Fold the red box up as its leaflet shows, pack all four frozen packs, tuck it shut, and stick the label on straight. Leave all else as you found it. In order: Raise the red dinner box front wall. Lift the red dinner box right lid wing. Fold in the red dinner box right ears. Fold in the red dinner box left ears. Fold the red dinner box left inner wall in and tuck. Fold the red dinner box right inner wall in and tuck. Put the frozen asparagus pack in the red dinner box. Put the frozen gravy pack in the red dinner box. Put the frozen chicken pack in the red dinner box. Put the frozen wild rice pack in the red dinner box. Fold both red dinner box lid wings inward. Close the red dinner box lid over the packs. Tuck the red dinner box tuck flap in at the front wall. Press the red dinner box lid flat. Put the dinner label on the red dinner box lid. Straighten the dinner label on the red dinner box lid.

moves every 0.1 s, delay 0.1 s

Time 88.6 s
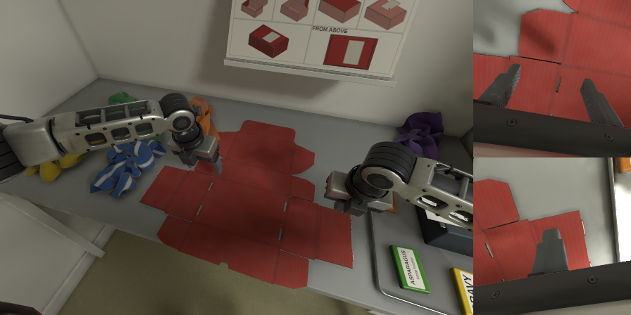C548 R560615316507598519595500467000e612559260 L475614346513598514594492467080e405552303 E509549

hold
L481491483499499501508
R496500501500500500522 L463482465497497502514
R478499508498499501500 L465483451496493501500
R459500516496499501540 L476489443496489500505
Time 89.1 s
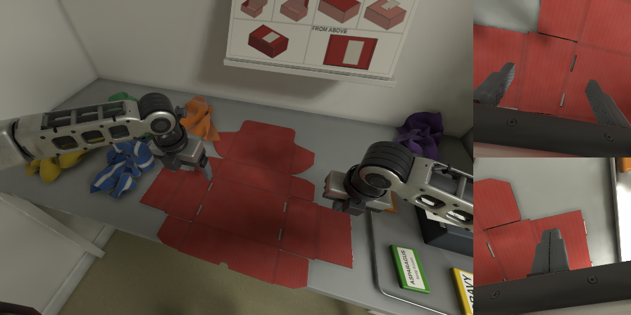C548 R556615318506598518595500468022e610561263 L464609333511599511596493473094e393549295 E509549

R450500519496499501522 L483494440496486500500
R449500518496498501525 L491495442496484499500
R449500517496498502500 L510497455497484497500e496502494
R449501517495499502520 L531501469499484495500e515514511
R447503516495500502500 L556504472501485495500e540532528
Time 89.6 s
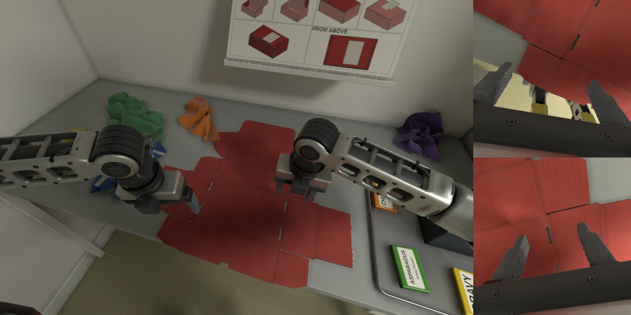C548 R528615327503600509595500470085e586567282 L466606306512599510599487501099e388550288 E509549

R446506514495500502515 L573506467501486495500e564545535
R451513512495500502500 L569507462502486494500e569545525
R460519511495500502500 L553511461502486494500e557540507
R477519506 L526525471501489495500e527530491
R493517502 L503536484501493497500e498519483
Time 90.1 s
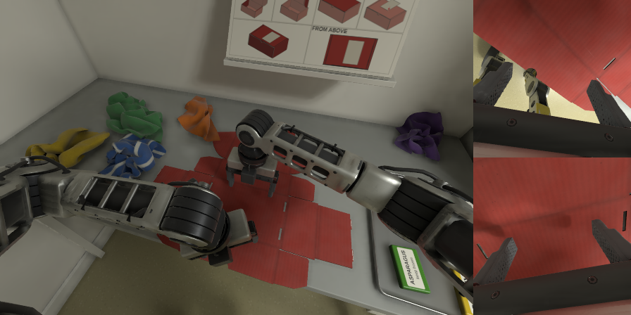C548 R505622333501600500595499470100e562568290 L496614288518597517594478525099e417571297 E509549

R500516500500500501500 L495526493
R500514500
R501511500
hold
hold
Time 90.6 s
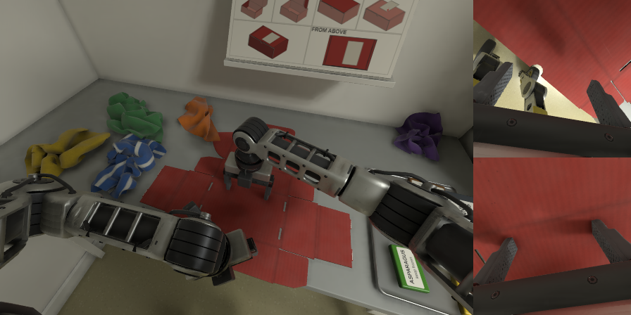C548 R505626334500600500595500470100e562569289 L495620287519597518593477527099e414574294 E509549

hold
hold
L501499502
hold
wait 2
L499506501
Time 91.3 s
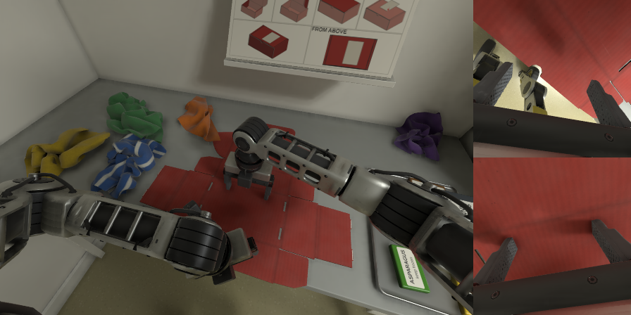C548 R505626334500600500595500470100e562569289 L495620287519597518593477527099e415574294 E509549

R502512500 L498512502499500499500
L499514503
L501513505
L501509505
L501505504
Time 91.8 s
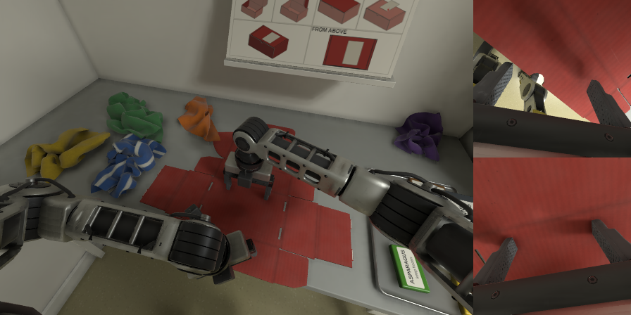C548 R505626334500600500595500470100e562569289 L495626288519596518593476528099e413575293 E509549

L501502504
L502500505
L501496505
L501493505
L501490507
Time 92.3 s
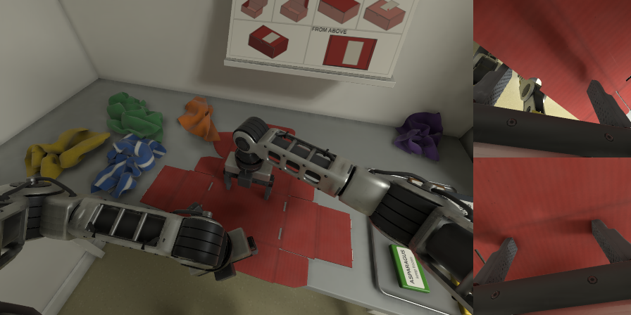C548 R505626334500600500595500470100e562569290 L495625289519597517593477528099e414574293 E509549

L502488508
L503487509500500501500
L504486510498500503500
L505486512497500504500
L505486515497501504500e512490515
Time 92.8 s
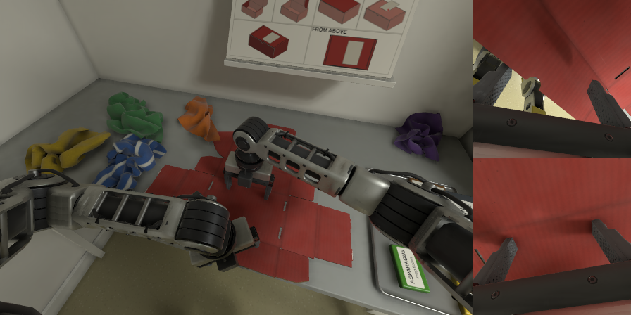C548 R505626334500600500595500470100e562569290 L496619292515598513594482530100e417572297 E509549

L506487518497501504500
L506489519498501504500
L505494514
hold
hold
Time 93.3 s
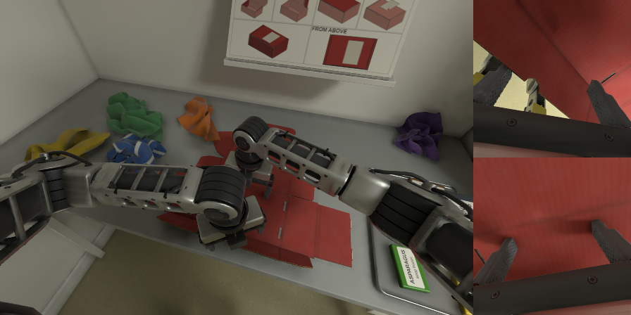C548 R505625334500600500595500470100e562569290 L497614297509599508594489531100e422569302 E509549

hold
R502511498494500502500
R502511498488500504500
R502510498485500504500
R502510498485500505500 L502500506500501500500
R502510498485500505500 L504495515499501501500
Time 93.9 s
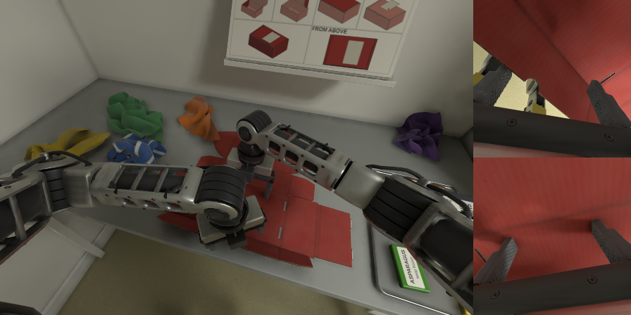C548 R505625334495599485595500470100e557566292 L498614297509599508595489531100e422569302 E509549

R502510498486500504500 L507491525500501501500
R502511498491500503500 L509493532507501498500
L510497534514502494500
L509501531520505491500
L508504526522509490500e485498495
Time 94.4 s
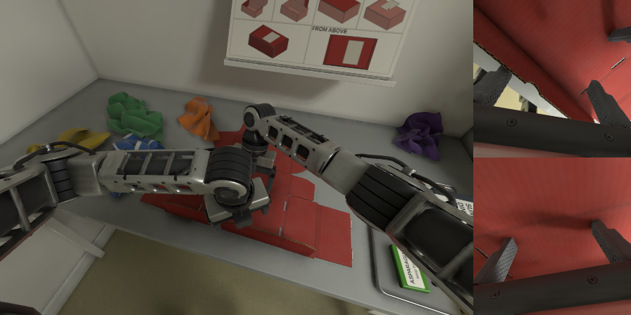C548 R505625334490595469595500470100e552564293 L502611310513597520594482527099e422566304 E509549

L506509516520515494500e487498496
L504512508517519500500e491498498
L502515502515522505500
L502517500513522508500
L502517503510516508500
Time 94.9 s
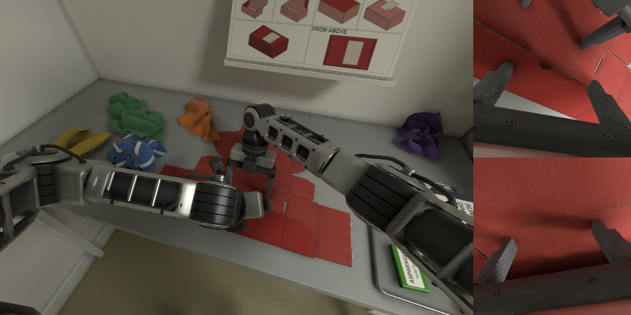C548 R505625335491595470595500470100e552564294 L503615314525586544597477489099e419566303 E509549

L502518507506510507500
L502518508505507506500
L502519509505506505500
L503521509504506505500
R502508499499500500500 L502522510504506504500
